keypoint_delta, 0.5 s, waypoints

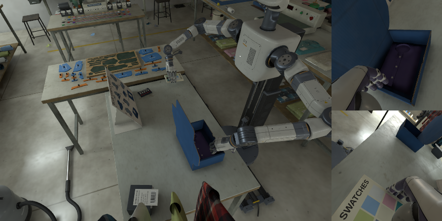R 26 946 1324, -1 100 0, 24 0 -97, 96, tips 15 -13 123, 21 99 126, 4 98 126, -12 98 122, -28 96 106. L 267 857 561, 23 97 9, 90 -17 -40, 77, tips 15 -1 125, 21 -93 125, 4 -93 125, -12 -94 122, -28 -95 107. Base. Camera 1799, -3 71 70, 100 4 0

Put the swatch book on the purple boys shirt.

R541460316500499485499499513t501531504i499486502m500494500r500498500l500501500 L500500500503500498495501502t500500500i500500500m500500500r500500500l500499500 B500500500
